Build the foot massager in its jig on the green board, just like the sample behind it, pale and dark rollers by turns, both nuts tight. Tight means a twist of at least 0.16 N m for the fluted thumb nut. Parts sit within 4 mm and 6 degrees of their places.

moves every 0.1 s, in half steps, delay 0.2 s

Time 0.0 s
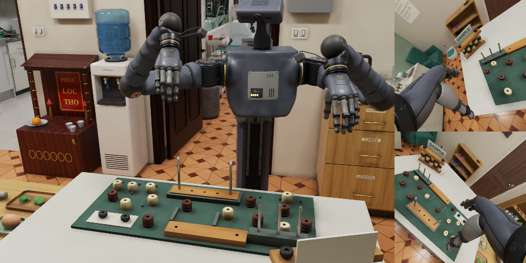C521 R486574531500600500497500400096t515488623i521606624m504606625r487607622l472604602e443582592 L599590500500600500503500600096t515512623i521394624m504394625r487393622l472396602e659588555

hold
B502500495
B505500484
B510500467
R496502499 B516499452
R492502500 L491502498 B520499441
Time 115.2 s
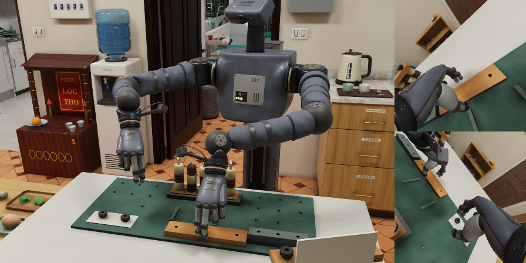C521 R459627497500600500516500401042t515518625i524575625m507575626r490540566l478539560e437586599 L507650463501600500525499597061t515491624i524416625m506415626r490460566l479461559e590592511

Lt500496500i500505500m500506499
Lt500496500i500505500m500505500
Lt500496500i500505500m500500501
Lt500495500i500502500m500502500
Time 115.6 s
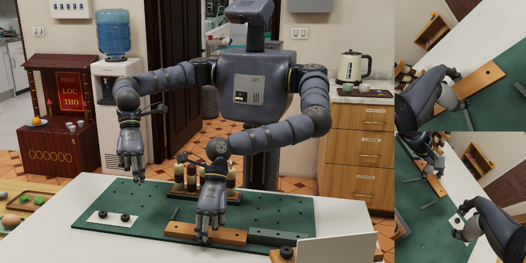C521 R459627497500600500516500401042t515518625i524575625m507575626r490540566l478539560e437586599 L507653463500600501525499597049t515486624i524422625m506422625r490460566l479461559e590593511

Lt501484498i499507499m500507498r500499498l500500498
L500498500t502474495i499512498m500513496r500500497
L500484500t502472493i499514497m500514496l501500497
L500464502t502471492i499516496m499516495r500500497
L501444514t502471492r500500497l501499497
L500430533i498516497r500500497e517460493
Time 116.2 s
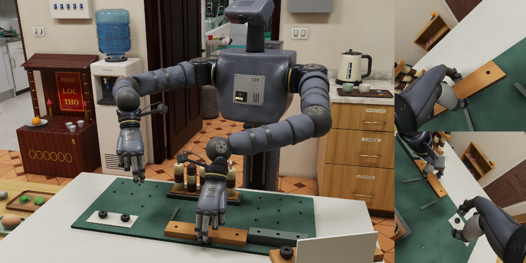C521 R459627497500600500516500401042t515518625i524575625m507575626r490540566l478539560e437586599 L507651463500600501526499597045t515483624i524424625m507423625r490460563l479461557e591592510

L501424557r500500497l500500498
L502428577r500500497l500500498
L502430587500500500500
L502430587
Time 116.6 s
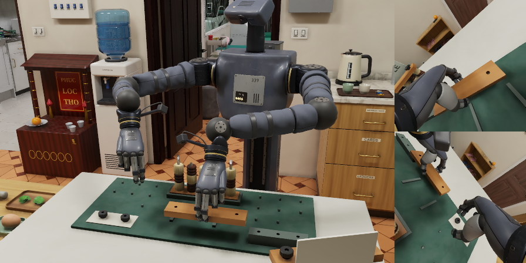C521 R459627497500600500516500401042t515518625i524575625m507575626r490540566l478539560e437587599 L507637472500600501525499597044t515483624i523424625m506424625r491460560l479460554e594584509

L502428585r499499498l500499499e498460500
L502430587500500498500e493454503
L501432591
L502440593r500498499l500499499
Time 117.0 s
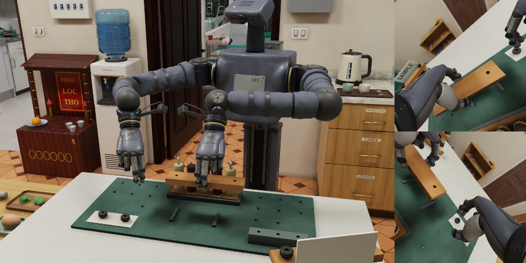C521 R459626497500600500516500401042t515518625i524575625m507575626r490540566l478539560e437587599 L507621490499600500525500597044t515483624i523424625m506424625r490460557l479460552e595576509

L501454589
L502476583
L501500557
L500518531
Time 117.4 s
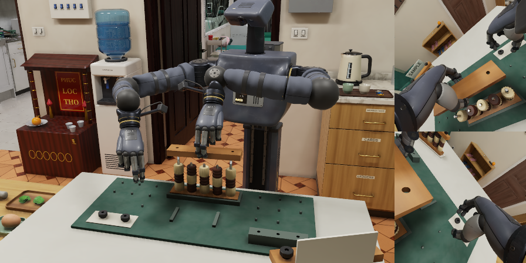C521 R459626498500600500516500401042t515518625i524575625m507575626r490540566l478539560e437587599 L508610510500600499525501597044t515483624i523424625m506424625r490458556l478458551e591571510

L500522512
L501516504
hold
hold
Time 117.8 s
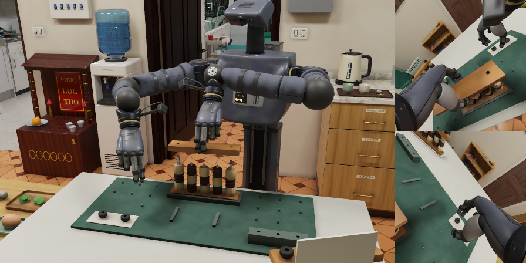C521 R459627497500600500516500401042t515518625i524575625m507575626r490540566l478539560e437587598 L508613516500600500525500597044t515483624i523424625m506424625r490458556l478458551e589573510

hold
R489514486500506500500 L500510500
R480530469500512500500 L500522500502500502500
R471552457500518500500 L500522498
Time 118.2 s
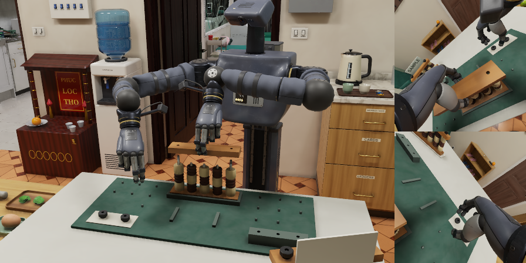C521 R458627497500600500515500401042t515518625i524575625m507575626r490540566l478539560e437588598 L508614516500600500525500597044t515483624i523424625m506424625r490458556l478458551e589573510

R468566451500524500500 L500512498
R469564457500524500500 L500510500
R475552464500518500500 L500510502
R483536477498512500500 L500510502
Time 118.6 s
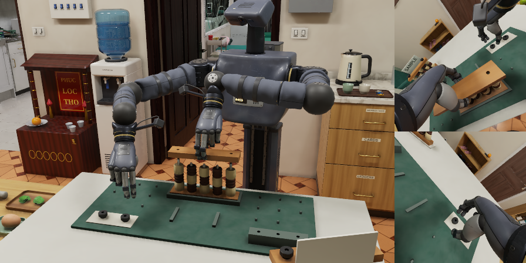C521 R452639488500600501501501400042t515518625i524575625m507575626r490540566l478539560e443593590 L507618516499600501525499597044t515483624i523424625m506424625r490458556l478458551e589576510

R491522487498508500500 L500510500
R495510495
R498502498500502502500
hold
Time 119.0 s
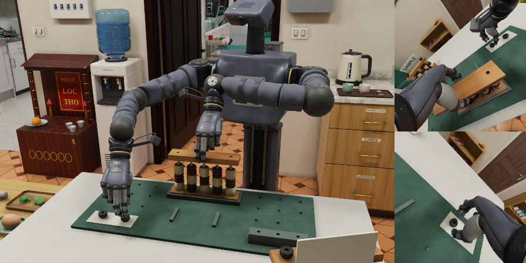C521 R449646483501600500492500400042t515518625i524575625m507575626r490540566l478539560e446595587 L507621516499600501525499597044t515483624i523424625m506424625r490458556l478458551e589577510

hold
hold
hold
R502510500 L500504500
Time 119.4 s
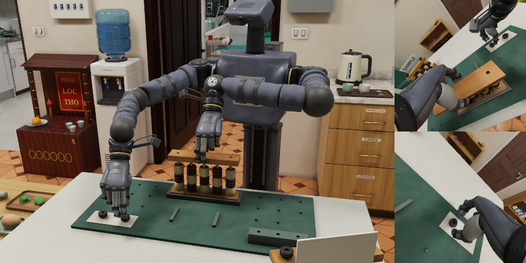C521 R449646483500600501492500400042t515518625i524575625m507575626r490540566l478539560e446595587 L507621516499600501525499597044t515483624i523424625m506424625r490458556l478458551e589577510

R502522502 L500510500
R502528502 L500514500
R500526500t500505500i500497501m500495500 L500512500
R500520500i500496501m500494500 L500512502
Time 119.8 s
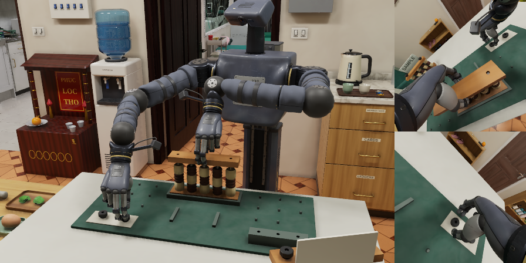C521 R449649483500600500492500400042t515518625i524575625m507575626r490540566l478539560e446597587 L507623516499600501525499597044t515483624i523424625m506424625r490458556l478458551e589578510

R500512500498500500500t500505500i500495500m500494500 L502512502
Rt500505500i500493500m500494500 L500512500
Rt500505500i500493500m500494500 L500510500
Rt500505500m500494500
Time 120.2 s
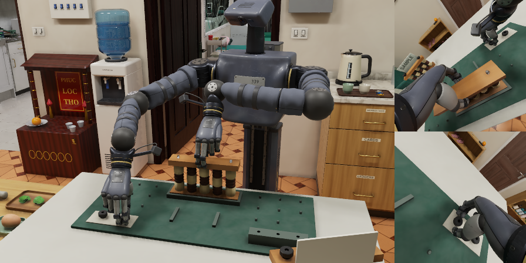C521 R449653483500600500492500400030t515524625i524569626m507568626r490540566l478539560e447598587 L507626516499600501525499597044t515483624i523424625m506424625r490458556l478458551e590580510

Rt500505500i500493500m500494500
Rt500505500i500493500m500494500
Rt500502499i500498499m500498499
Rt501513496i499495498m499495497r500500499l501500499
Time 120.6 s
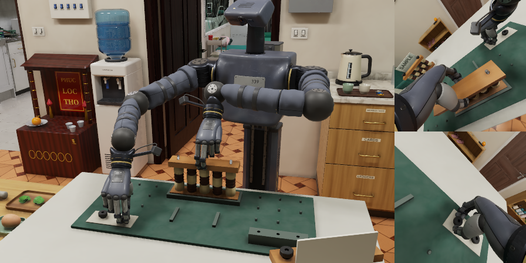C521 R449652483500600500492500400021t515527625i524563626m507562626r490540566l478539560e447598587 L507626516499600501525499597044t515483624i523424625m506424625r490458556l478458551e590580510

Rt502524492i498491496m499491495r500500497l501500497
Rt503530489i498486495m499487494 L500502500t502477495i499512498m500512497
Rr500500497 Lt500492499i500504499m500504499
Ri497484495m499486494r500500497l500500498 Lt500501500i500499500m500499500
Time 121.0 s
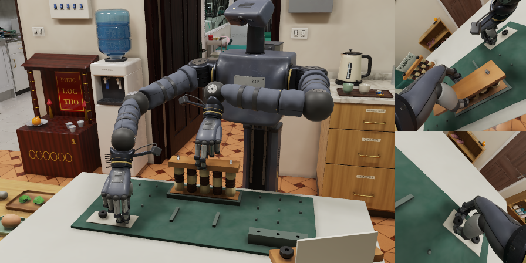C521 R449653483500600500492500400018t515530624i524563626m506562625r490540564l479540557e447598587 L507626516499600501525499597044t515483624i523424625m506424625r490458556l478458551e589580510

Rl500500498 Lt500502500i500498500m500498500
R502498500r500500497l500501498 Lt500503500i500497500m500497500
R502484502m500487494r500500497l501501498e496486499 L500498500t500503500i500496500m500496500
R509468504500498500500e491476504 L500492500t500509500i500491500m500491500r500500503l500501501
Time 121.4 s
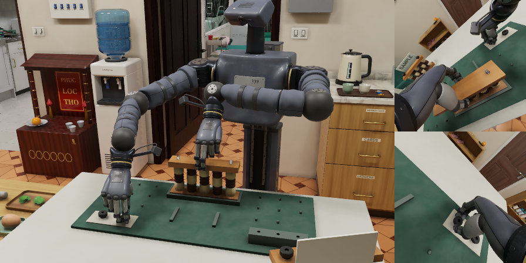C521 R449653483500600500492500400017t515530624i523563626m505561625r490540561l479540555e447598587 L507627516499600501525499597050t514486624i523422625m506422625r490458556l478458551e589580510

R532454510500494500500i498484494r500501497l500501498e488478510 L502472502t501507500i500493500m500493500r500501504l501502505
R559450519500490500500e485480515 L504454497500502500500t501504500r500500505l500501504
R576444526500488500500 L518442478500510500500r500500504l500501503
R587444530502486500500i498485494r500501499l500501499 L538442456500520500500r500500503l500500502e565468490
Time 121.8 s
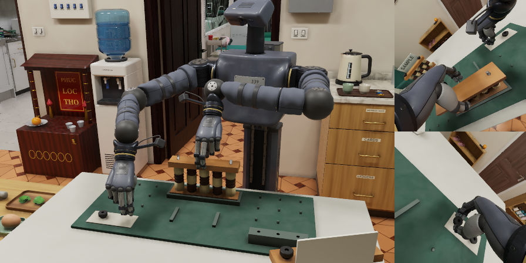C521 R456644485500600499496499400017t515529624i523562626m506561625r490541557l478541552e444594589 L507621515499600501526499597065t515493624i523414625m506414625r490458560l478460555e590577510

R591442529502486500500 L557452436500526500500
R593440529500484500500 L567464424500528500500r500500502l500500502
R589438530500484500500m500488495r499501499 L568472418500528500500r500500502
R588440532502486498500 L568478418498528500500l500500502
